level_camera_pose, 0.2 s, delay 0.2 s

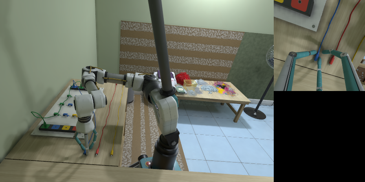R -202 720 609, 0 100 0, 98 0 -20, 24, tips 0 -18 199, 16 9 199, -16 9 199. Base. Camera 732, 4 49 87, 100 -8 0
R450680402500600500598500480024t500500500i500500500m500500500 B500500500

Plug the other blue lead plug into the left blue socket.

R450680402500600500598500480012t500508500i495497500m505497500
